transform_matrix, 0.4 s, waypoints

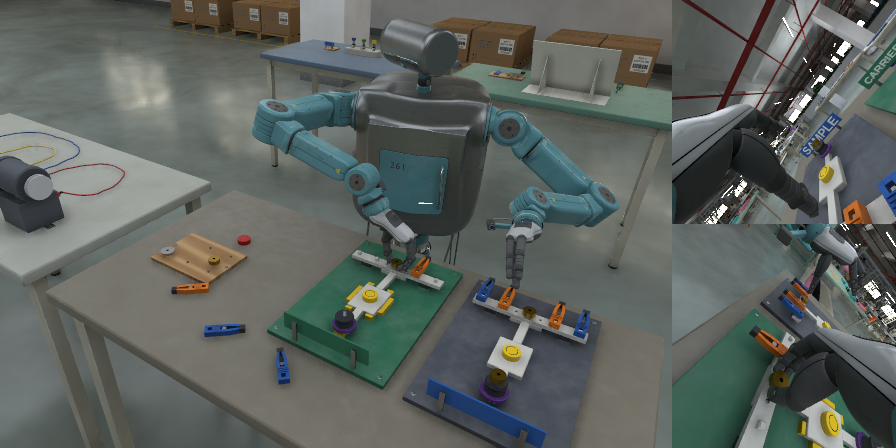R 473 28 50, 0 0 -100, 35 94 0, 19, tips 15 30 124, 24 64 125, 7 65 126. L 571 290 131, 70 8 -71, -71 19 -68, 96, tips 15 12 123, 21 -106 124, 4 -106 125. Base. Camera 1479 175 748, -82 -25 -51, -30 95 2
right matrix: -0.935 0.354 0.002 0.473 0.354 0.935 -0.003 0.028 -0.003 -0.002 -1.000 0.050; gripper: 0.019; thumb: 0.015 0.030 0.124; index: 0.024 0.064 0.125; middle: 0.007 0.065 0.126
left matrix: -0.077 -0.707 0.703 0.571 -0.979 0.186 0.080 0.290 -0.187 -0.682 -0.707 0.131; gripper: 0.096; thumb: 0.015 0.012 0.123; index: 0.021 -0.106 0.124; middle: 0.004 -0.106 0.125
base: 0.000 0.000 0.000

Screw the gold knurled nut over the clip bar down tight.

right matrix: -0.529 0.848 -0.002 0.473 0.848 0.529 -0.003 0.029 -0.002 -0.003 -1.000 0.050; gripper: 0.004; thumb: 0.017 0.043 0.120; index: 0.023 0.058 0.124; middle: 0.006 0.056 0.123
left matrix: -0.077 -0.708 0.702 0.571 -0.979 0.186 0.080 0.290 -0.187 -0.682 -0.707 0.131
